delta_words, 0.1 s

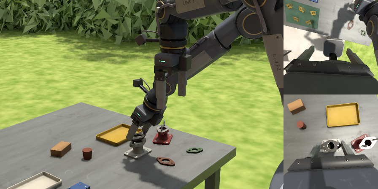R -15 517 1214, -38 87 32, 63 -1 78, 69. L 76 319 979, 0 100 0, 50 0 87, 110. Camera 1411, 0 30 95, 100 0 0

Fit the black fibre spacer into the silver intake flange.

R down 9 tipaway 0 close 8 L right 0 tipaway 0
